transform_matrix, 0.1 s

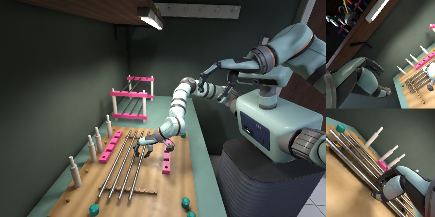R 708 -7 37, 20 -6 -98, 94 -28 21, 21, tips 13 22 104, 18 57 105, 3 57 105. L 537 171 386, 41 -8 -91, -89 16 -42, 43, tips 9 -11 104, 18 -67 106, 4 -67 105. Base. Camera 745 516 512, -21 -88 -42, -98 21 4
right matrix: 0.282 0.938 0.202 0.708 0.960 -0.275 -0.058 -0.007 0.001 0.211 -0.978 0.037; gripper: 0.021; thumb: 0.013 0.022 0.104; index: 0.018 0.057 0.105; middle: 0.003 0.057 0.105
left matrix: -0.179 -0.893 0.414 0.537 -0.984 0.160 -0.080 0.171 0.005 -0.422 -0.907 0.386; gripper: 0.043; thumb: 0.009 -0.011 0.104; index: 0.018 -0.067 0.106; middle: 0.004 -0.067 0.105
base: 0.000 0.000 0.000

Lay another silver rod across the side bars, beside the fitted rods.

right matrix: 0.281 0.938 0.201 0.708 0.960 -0.275 -0.057 -0.008 0.002 0.209 -0.978 0.029; thumb: 0.013 0.023 0.104; middle: 0.003 0.056 0.105
left matrix: -0.179 -0.893 0.414 0.537 -0.984 0.160 -0.079 0.171 0.004 -0.421 -0.907 0.385; index: 0.018 -0.066 0.106; middle: 0.003 -0.066 0.106
